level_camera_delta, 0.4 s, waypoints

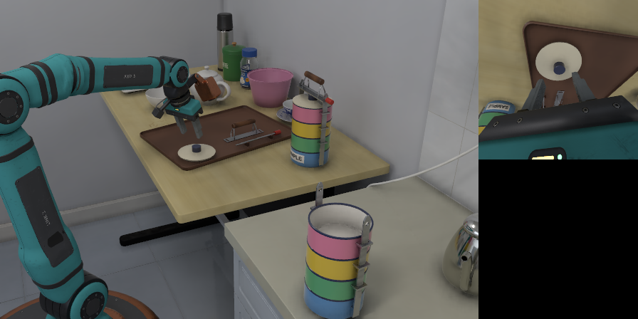R -155 672 1513, 20 94 26, -82 1 57, 53. Base. Camera 753, 0 45 89, 100 1 0

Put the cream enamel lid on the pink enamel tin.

R499501505501499501500 B500500500
